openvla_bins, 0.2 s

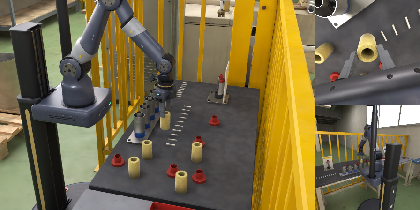R 34 31 1637, 0 90 44, 50 -38 78, 42. Base. Camera 908, 0 -89 -45

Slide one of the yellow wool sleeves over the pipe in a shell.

125 100 154 128 128 128 74 128 128 128
